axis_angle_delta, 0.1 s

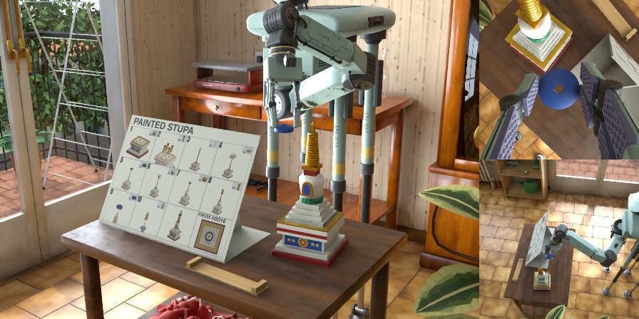R 729 318 290, 30 24 -92, 73 -69 5, 44. Base. Camera 1862 1056 606, -76 -58 -29, -61 79 -2

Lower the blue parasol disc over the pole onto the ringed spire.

position: 1.2 4.4 2.8; rotation: 0.35 -0.07 0.94 2.7; gripper: 3.5
base: 0.0 0.0 0.0
